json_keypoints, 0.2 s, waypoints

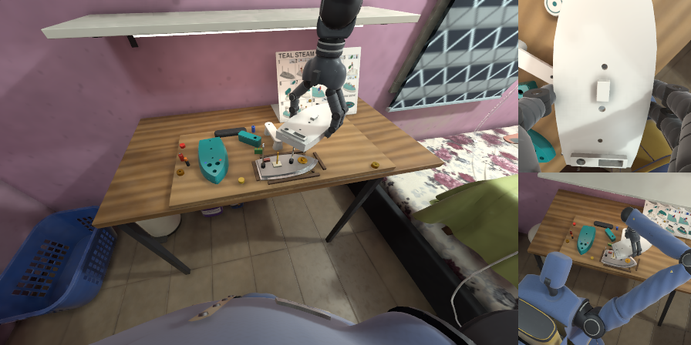R 622 -144 183, 1 -1 -100, -64 -77 0, 111, tips 0 -70 177, 15 63 178, -15 64 178. Base. Head 3 48. Camera 134 -1 479, 67 3 -74, 5 -100 0
{"arm": {"points": [621.4, -142.6, 302.7, 664.0, -93.8, 182.4, 580.5, -194.4, 183.1], "thumb": [0.0, -69.6, 176.6], "index": [15.2, 63.1, 178.2], "middle": [-15.2, 64.1, 178.0]}, "base": [0.0, 0.0, 0.000], "head": [0.046, 0.837]}

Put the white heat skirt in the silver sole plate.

{"arm": {"points": [596.5, -99.1, 303.9, 645.7, -68.6, 183.9, 547.8, -130.7, 184.0], "thumb": [0.0, -40.4, 176.6], "index": [15.2, 40.8, 178.0], "middle": [-15.2, 40.7, 177.9]}, "base": [0.0, -0.1, 0.000], "head": [0.045, 0.836]}
